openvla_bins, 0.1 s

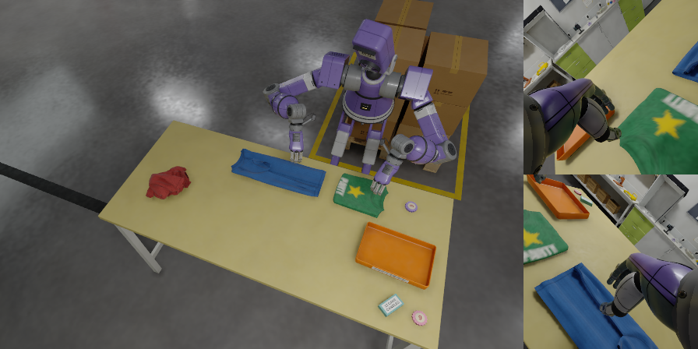R 176 -91 1634, 5 56 83, -6 83 -56, 39, tips 15 20 124, 21 74 125, 4 74 125, -12 74 122. L 516 50 1504, 8 56 82, 62 -68 40, 39, tips 14 -20 124, 21 -74 126, 4 -74 126, -12 -74 122. Base. Camera 1432, -5 -59 -80

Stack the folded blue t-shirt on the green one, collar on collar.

131 126 132 128 122 121 105 128 128 128 128 128 128 128 128 128 128 128 128 120 128 130 126 133 138 103 128 128 128 128 128 128 128 128 128 128 128 128 128 128 128
